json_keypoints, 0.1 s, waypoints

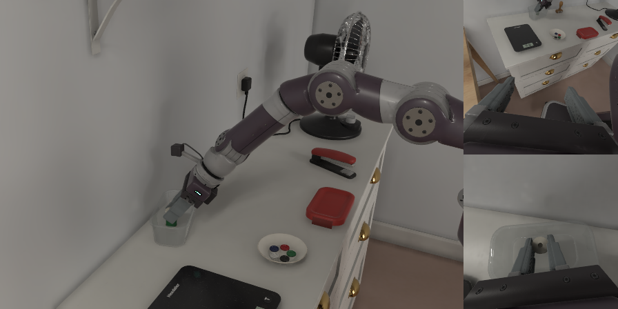R 539 -632 45, 55 -24 -80, -41 -91 -1, 26. L 325 31 227, 17 -75 -63, -98 -19 -3, 94. Camera 818 390 733, -34 -82 -45, -93 36 4
{"right": {"points": [472.5, -602.5, 140.3, 548.4, -610.8, 44.9, 529.7, -652.5, 44.6]}, "left": {"points": [305.2, 121.7, 302.6, 269.5, 20.3, 224.6, 381.3, 42.0, 228.4]}}

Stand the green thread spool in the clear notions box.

{"right": {"points": [473.1, -602.7, 136.6, 547.8, -613.7, 41.3, 531.7, -650.3, 41.2]}, "left": {"points": [304.8, 122.1, 302.5, 269.1, 20.5, 224.6, 380.9, 42.2, 228.4]}}
